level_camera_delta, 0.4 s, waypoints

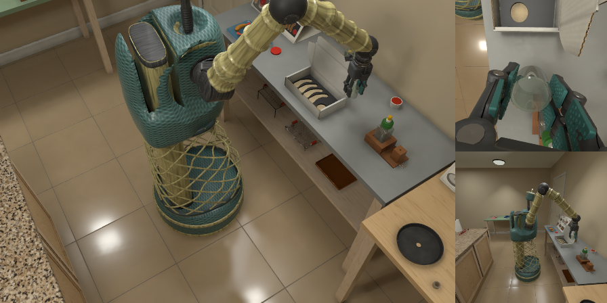R 508 1351 1330, -1 100 0, 96 1 27, 44. Base. Camera 1569, -2 80 60, 100 2 0

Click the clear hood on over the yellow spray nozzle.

R572479432499500499490 B500500500
